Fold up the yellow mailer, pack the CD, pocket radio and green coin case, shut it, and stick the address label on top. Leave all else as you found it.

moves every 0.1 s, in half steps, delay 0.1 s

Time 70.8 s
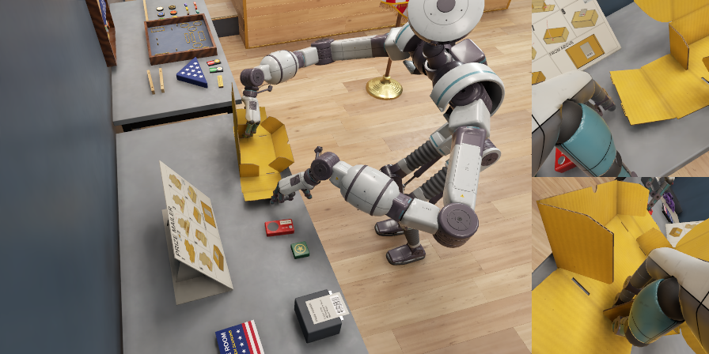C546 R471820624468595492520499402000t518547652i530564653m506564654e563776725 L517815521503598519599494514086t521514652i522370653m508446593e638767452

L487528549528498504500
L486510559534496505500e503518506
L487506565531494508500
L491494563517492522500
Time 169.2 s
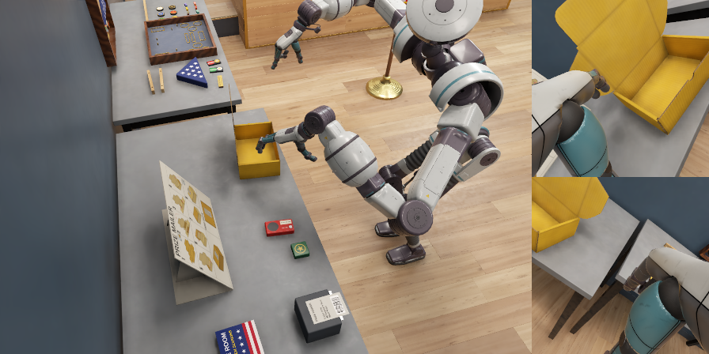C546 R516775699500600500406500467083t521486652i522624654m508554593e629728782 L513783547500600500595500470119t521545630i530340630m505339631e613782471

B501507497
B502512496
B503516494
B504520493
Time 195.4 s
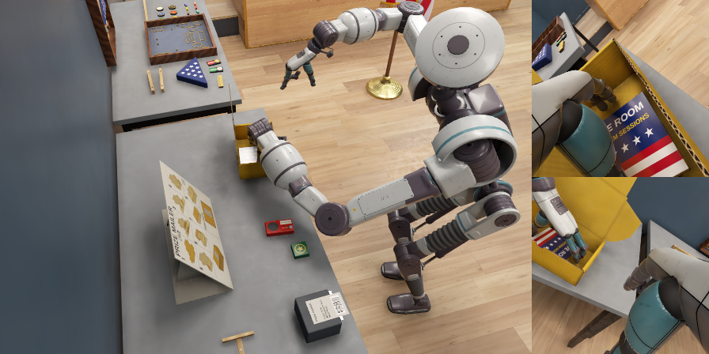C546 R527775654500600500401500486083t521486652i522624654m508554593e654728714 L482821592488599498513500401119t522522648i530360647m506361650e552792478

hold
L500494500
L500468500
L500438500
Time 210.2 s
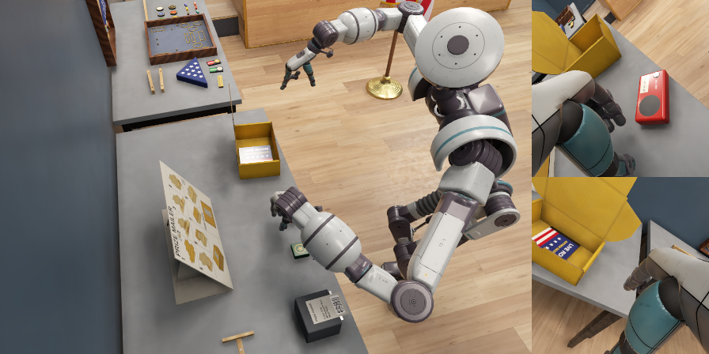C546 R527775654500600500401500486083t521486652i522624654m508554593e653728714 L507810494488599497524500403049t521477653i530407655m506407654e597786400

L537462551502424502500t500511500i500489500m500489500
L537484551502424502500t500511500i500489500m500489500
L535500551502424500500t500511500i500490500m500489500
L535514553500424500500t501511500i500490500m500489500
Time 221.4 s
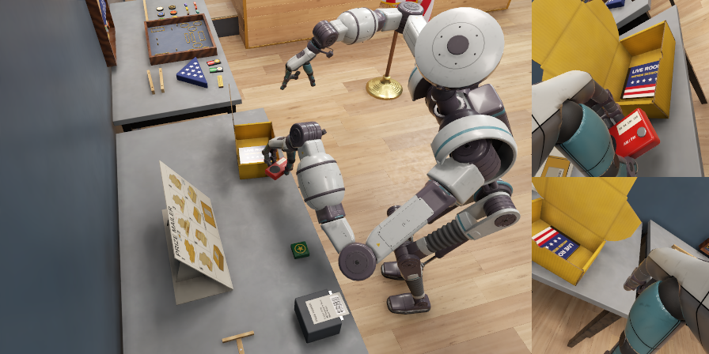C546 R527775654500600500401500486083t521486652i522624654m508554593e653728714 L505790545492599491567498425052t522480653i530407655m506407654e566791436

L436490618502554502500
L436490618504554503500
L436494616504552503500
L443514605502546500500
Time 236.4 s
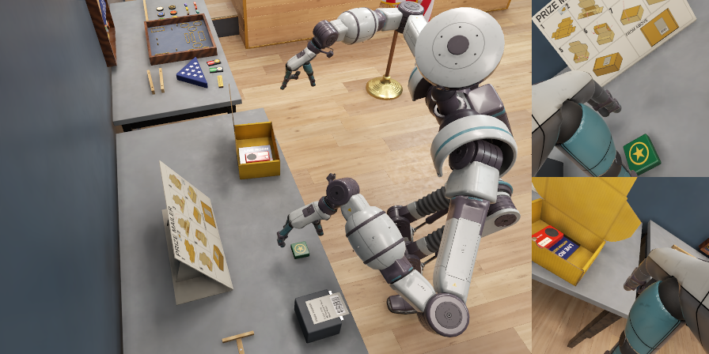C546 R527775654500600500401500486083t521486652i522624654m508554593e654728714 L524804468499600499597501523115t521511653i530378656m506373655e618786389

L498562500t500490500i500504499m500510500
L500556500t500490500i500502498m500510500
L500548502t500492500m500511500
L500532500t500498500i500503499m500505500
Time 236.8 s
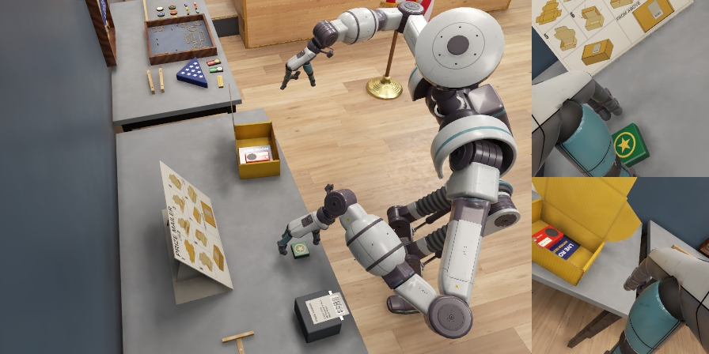C546 R527775654500600500401500486083t521486652i522624654m508554593e654728714 L524817469500600500597500523094t522498654i530385656m506383655e623790390

Lt500498500m500504500
Li500503500
Li500503500
Li500503500
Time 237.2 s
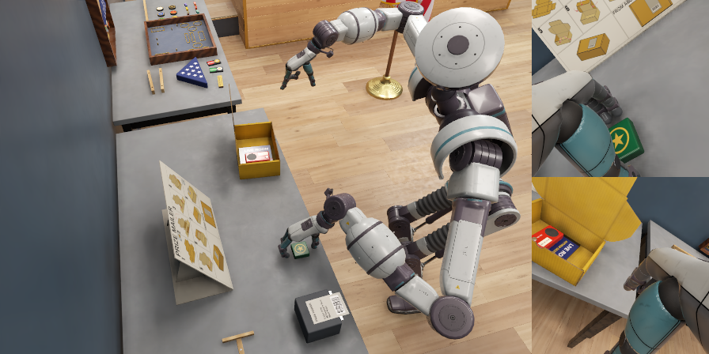C546 R527775654500600500401500486083t521486652i522624654m508554593e654728714 L524821469500600500597500523084t522494654i530388655m506390655e625792390

Li500499500m500501500
Lt500493500i500503500m500503500
Lt500500499i500502500m500500499
Lt500497500i500503500m500501500
Lt500503500i500500499m500498500
Lt500502500
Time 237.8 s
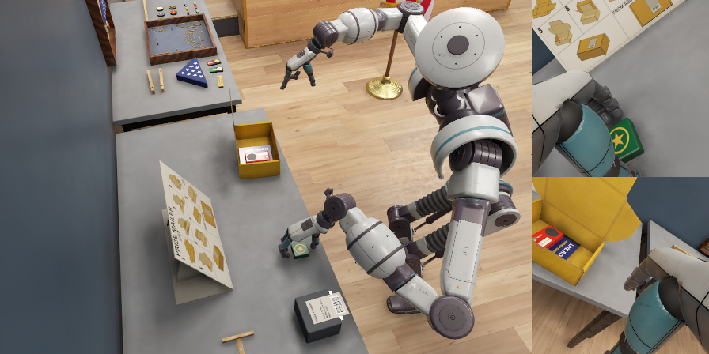C546 R527775654500600500401500486083t521486652i522624654m508554593e654728714 L524821469500600500597500523080t521492654i530392654m506391654e625792390

Li500499500m500499500
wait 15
Lt500499500i500501500m500502500
Lt500495500i500505500m500505500
Lt500492500i500508500m500508500
Lt500490500i500510500m500510500
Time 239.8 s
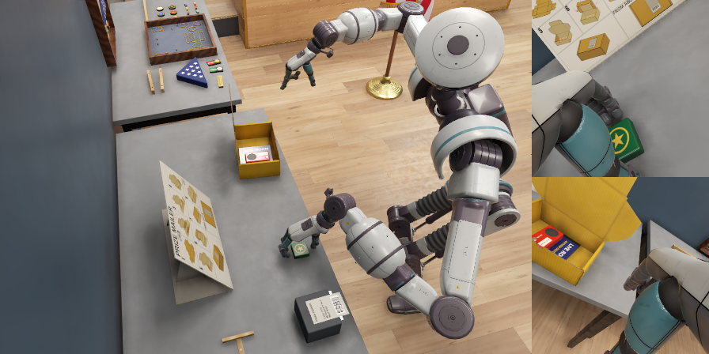C546 R527775654500600500401500486083t521486652i522624654m508554593e654728714 L524821469500600500597500523076t521490653i530394655m506394654e625792390

Lt500490500i500510500m500511500
Lt500490500i500511500m500511500
Lt500491500i500511500m500511500
Lt500503500i500501500m500499500
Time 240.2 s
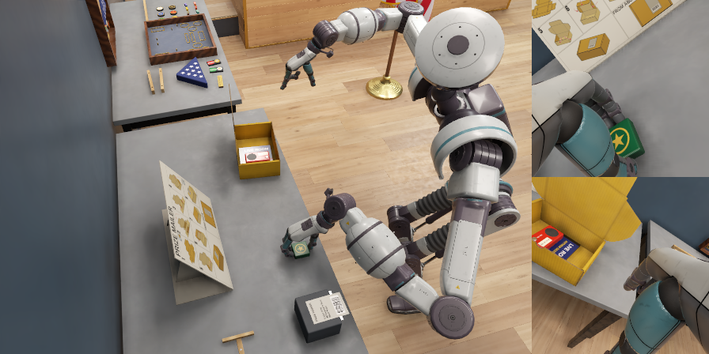C546 R527775654500600500401500486083t521486652i522624654m508554593e654728714 L524821469500600500597500523053t522480654i530407655m506407655e625792390

Lt500493499i500504499m500501499
Lt501483497i500509498m500504498
Lt502476495i500514497m500508498
hold
Lt502476496i500517497m500510498
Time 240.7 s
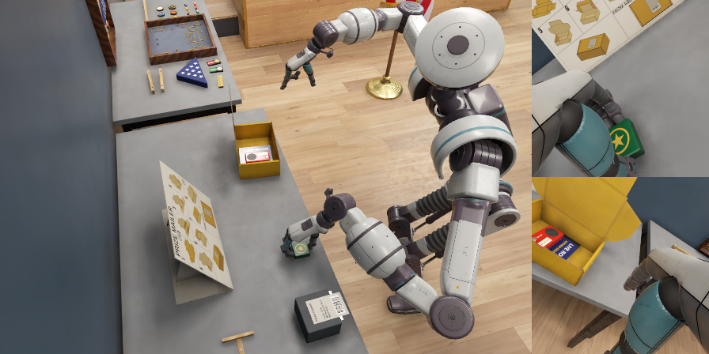C546 R527775654500600500401500486083t521486652i522624654m508554593e654728714 L524821469500600500597500523051t522479653i530408655m506407654e625792390

hold
hold
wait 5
L500474500
L500448500e480480495
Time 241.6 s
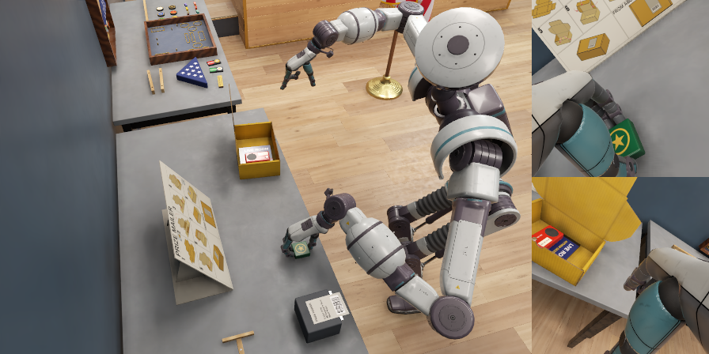C546 R527775654500600500401500486083t521486652i522624654m508554593e654728714 L524821469500600500597500523050t522479653i530409655m506408654e625792390

L500420500
L499410504
L495402520500502498500
L488404541500504498500
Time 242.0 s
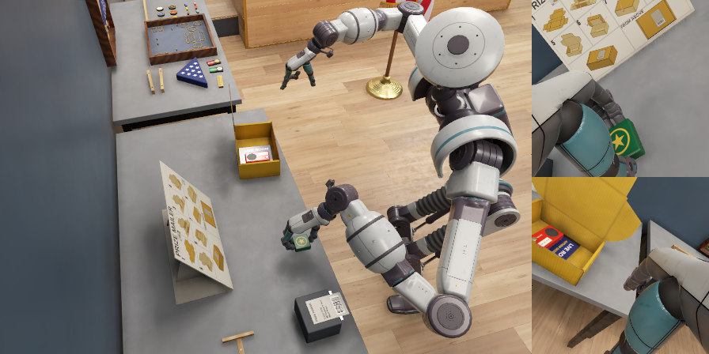C546 R527775654500600500401500486083t521486652i522624654m508554593e653728714 L524808469499600500597501523050t522479653i530409655m506408654e620788389

L475428577500508500500
L465458610500510500500e380532585
L460484632500512498500e377536603
L458490636500512498500e385528608
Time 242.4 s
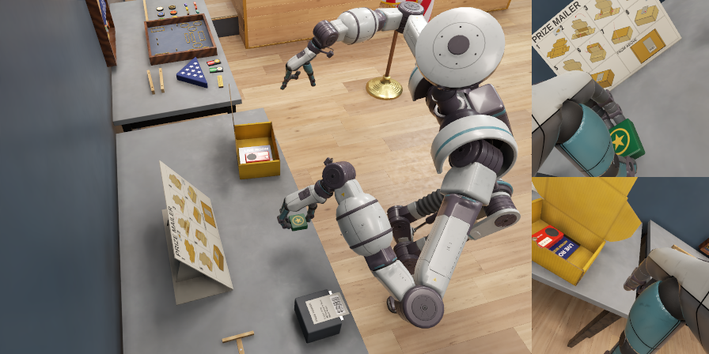C546 R528775654500600500401500486083t521486652i522624654m508554593e653728714 L520793482499600500598501518050t522479653i530409655m506408654e601791400

L460492636500512500500e393500592
L460492634500512502500e400484585
L462492632500512502500e407488590
L462494634502512500500e417500604
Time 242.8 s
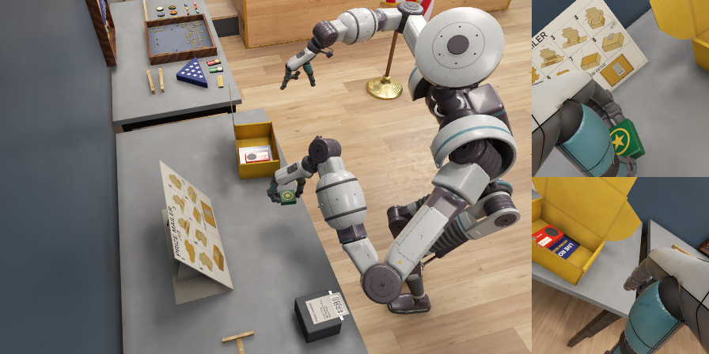C546 R527775654501600500401501486083t521486652i522624654m508554593e653728714 L512791509500600499599500511050t522479653i530409655m506408654e579792420

L460494634502512500500e427500609
L458492634502512500500e435496610
L460492634502512502500e441492609
L460494634502512502500e445488610
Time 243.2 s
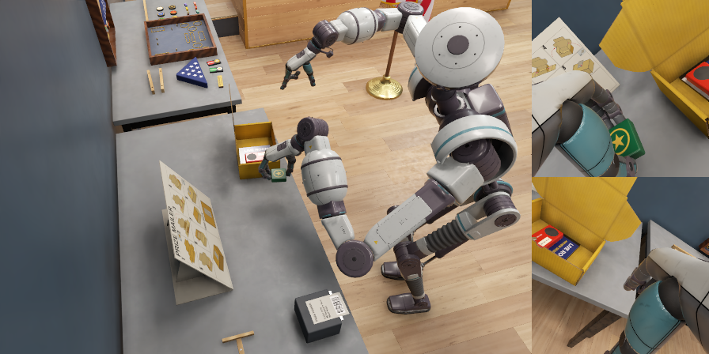C546 R527775654500600500401500486083t521486652i522624654m508554593e653728714 L504790536501600499600499502050t522479653i530409655m506408654e563791442

L460494634502512502500e451484608
L460494634502512500500e457482607
L460492634502514502500e458466599
L460494634502514502500e449426576
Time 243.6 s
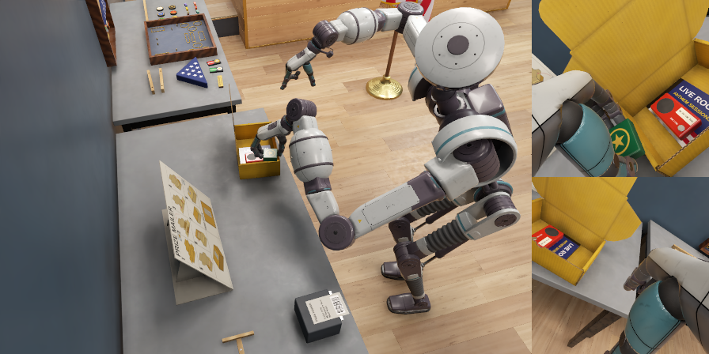C546 R527775654500600500401500486083t521486652i522624654m508554593e653728714 L496789563501600499600499494050t522479653i530409655m506408654e552788464

L460492634502512502500e443390561
L459496628504510503500e454402569
L462518616504510501500e477454578
L469540597504510501500e494494572
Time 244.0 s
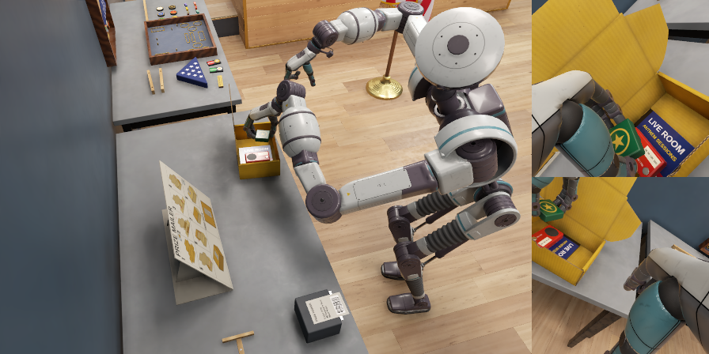C546 R527775654500600500401500486083t521486652i522624654m508554593e653728714 L488787589500600498599500486050t522479653i530409655m506408654e542770480

L482536558e502510543
L491516521
hold
hold
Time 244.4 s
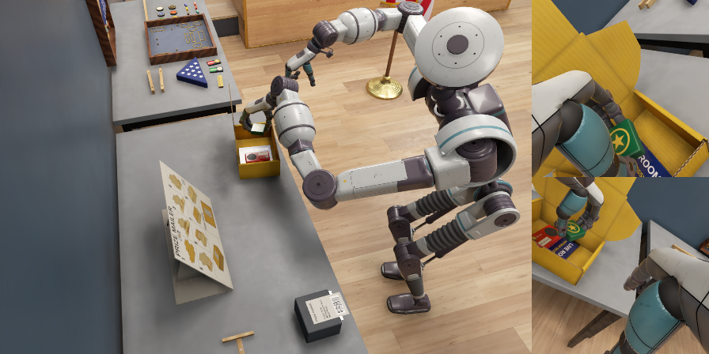C546 R527775655500600500401500486083t521486652i522624654m508554593e653728714 L484793603500600499598499482050t522479653i530409655m506408654e541769491

L500500498
hold
hold
hold
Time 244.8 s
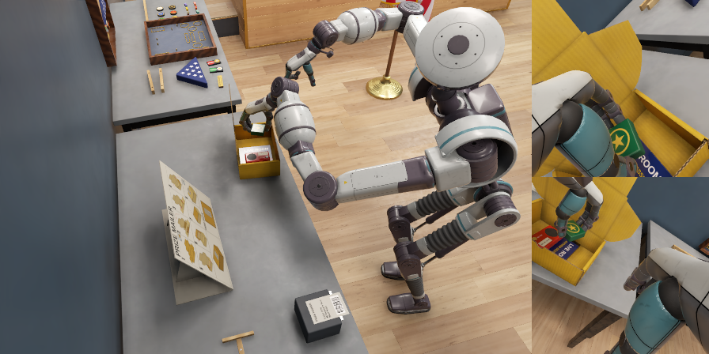C546 R527775654500600500401500486083t521486652i522624654m508554593e654728714 L484793603500600500598500482050t522479653i530409655m506408654e542769490

hold
hold
hold
hold
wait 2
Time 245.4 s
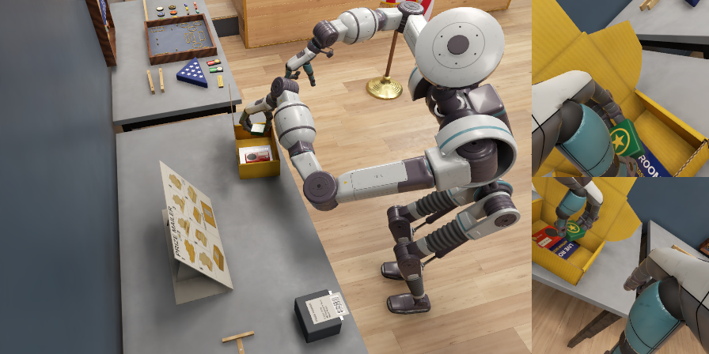C546 R527775654500600500401500486083t521486652i522624654m508554593e654728714 L484793603500600500598500482050t522479653i530409655m506408654e542769490

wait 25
L500504500
L500530500
L500558500
L500578500
L500578500e513536492
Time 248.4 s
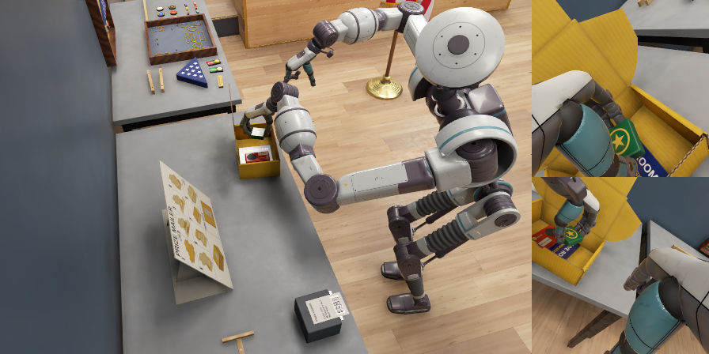C546 R527775654500600500401500486083t521486652i522624654m508554593e654728714 L484800603500600500598500482050t522479653i530409655m506408654e543772490

L500570500e511530493
L500560500e511526493
L500548500
L500538500
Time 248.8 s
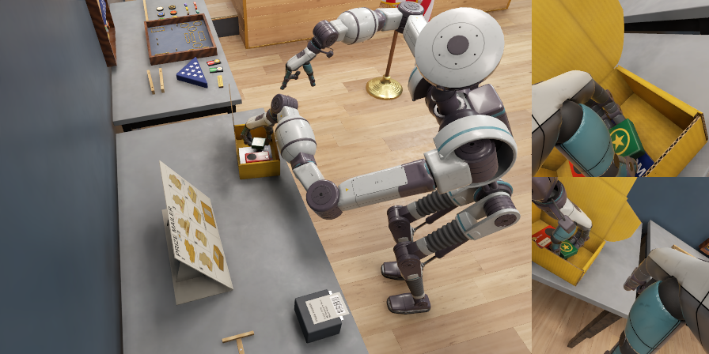C546 R527775654500600500401500486083t521486652i522624654m508554593e654728714 L484814603500600500598500482050t522479653i530409655m506408654e545779489

L500522500
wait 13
Lt501479496i499513497m501507498
Lt500491499i500506499m500503499
Lt500501500i501500500m499500500
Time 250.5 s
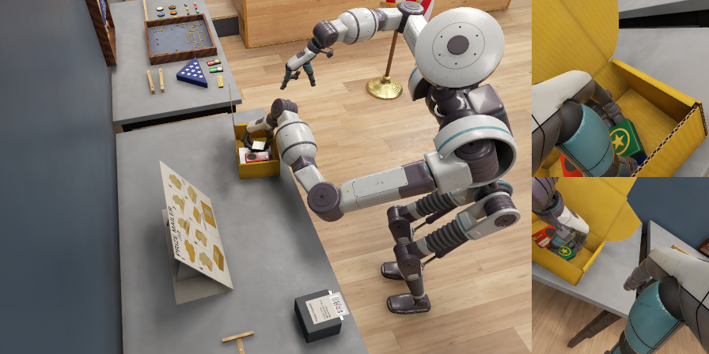C546 R527775654500600500401500486083t521486652i522624654m508554593e654728714 L484818603500600500598500482052t521480653i530408655m506408654e546782489

Li500499500m500499500
Li500499500m500499500
Lt501500500i500499500m500499500
Lt500502500i500498500m500498500
Lt500505500i500493500m500494500
Lt500508500i500490500m500491500
Lt500508500i500489500m500489500
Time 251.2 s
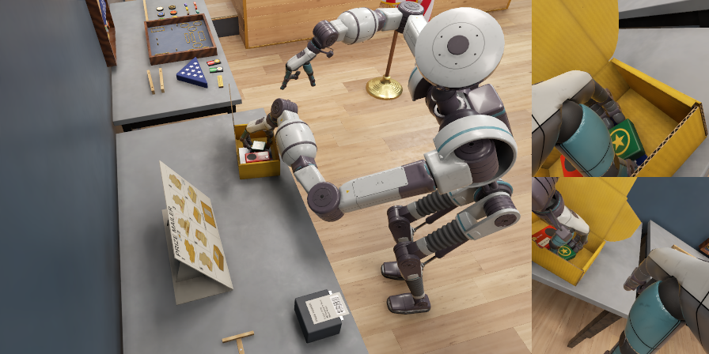C546 R527775654500600500401500486083t521486652i522624654m508554593e654728714 L484818603500600500598500482062t522485653i530402655m506403655e546782489

Lt500508500i500490500m500490500
Lt500504500i500494500
hold
hold
